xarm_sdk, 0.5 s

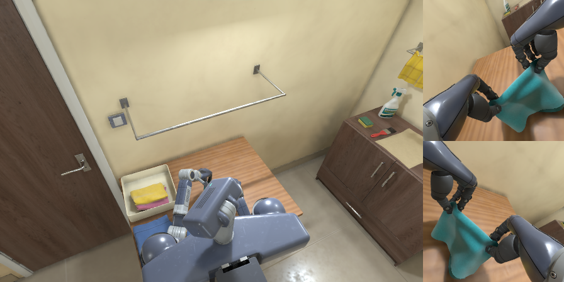R 448 -216 903, 13 5 -99, 88 -46 10, 4, tips 17 32 124, 22 51 126, 8 50 125, -13 47 122, -28 49 109. L 537 -121 903, -3 -14 -99, -53 84 -10, 4, tips 16 -32 125, 22 -50 125, 7 -51 126, -12 -47 122, -27 -87 110. Base. Camera -284 152 2159, 65 -23 -72, -34 -94 0
right.set_servo_cartesian([448.3, -216.0, 902.8, 174.4, -5.9, 63.0])
right.set_gripper_position(33)
right.move_thumb(16.6, 31.7, 124.3)
right.move_index(21.7, 50.7, 125.8)
right.move_middle(7.5, 50.1, 125.2)
right.move_ring(-12.9, 47.2, 121.7)
right.move_little(-28.0, 49.2, 109.0)
left.set_servo_cartesian([537.3, -120.8, 903.4, -174.1, -5.5, -148.1])
left.set_gripper_position(34)
left.move_thumb(16.2, -31.5, 124.5)
left.move_index(22.0, -49.7, 125.5)
left.move_middle(7.4, -51.1, 126.0)
left.move_ring(-12.4, -46.7, 121.5)
left.move_little(-27.5, -87.3, 109.8)
base.move(0.0, 0.0, 0.0)

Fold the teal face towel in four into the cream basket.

right.set_servo_cartesian([448.3, -216.9, 905.5, 174.6, -5.8, 63.0])
right.set_gripper_position(0)
right.move_thumb(20.1, 70.0, 105.3)
right.move_index(17.9, 27.3, 113.4)
right.move_middle(5.0, 39.9, 119.6)
right.move_ring(-12.7, 47.6, 121.3)
right.move_little(-27.9, 49.2, 109.0)
left.set_servo_cartesian([537.7, -119.7, 905.3, -174.2, -5.5, -148.1])
left.set_gripper_position(0)
left.move_thumb(19.6, -70.4, 105.8)
left.move_index(18.0, -27.3, 114.3)
left.move_middle(5.0, -38.2, 119.4)
left.move_ring(-12.2, -47.5, 121.2)
left.move_little(-27.9, -88.0, 109.9)
base.move(-0.1, -0.2, 0.0)
